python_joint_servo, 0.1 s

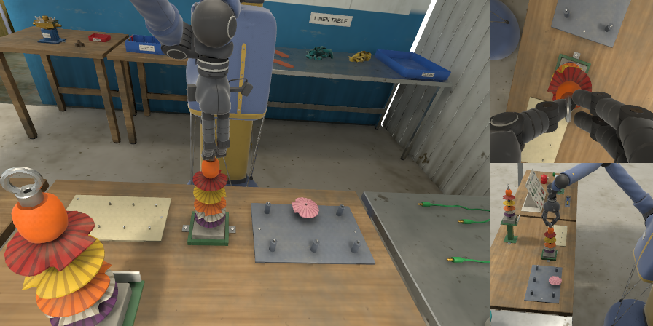R joints 132 13 -124 84 -72 43 141, 829 -41 295, 0 0 -100, 97 25 0, 3, tips 0 -13 176, 15 10 177, -15 14 178. Torso joints 537. Base. Camera 1361 -14 655, -80 8 -60, 4 100 9
arm.servo_j([2.308, 0.229, -2.169, 1.471, -1.263, 0.746, 2.458])
arm.gripper.move(0.003)
arm.move_thumb(0.000, -0.013, 0.176)
arm.move_index(0.015, 0.010, 0.177)
arm.move_middle(-0.015, 0.014, 0.178)
torso.move(0.537)
base.move(0.000, 0.000, 0.000)

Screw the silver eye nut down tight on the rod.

arm.servo_j([2.326, 0.219, -2.202, 1.478, -1.224, 0.767, 2.231])
arm.gripper.move(0.028)
arm.move_thumb(0.000, -0.032, 0.176)
arm.move_index(0.015, 0.027, 0.177)
arm.move_middle(-0.015, 0.029, 0.178)
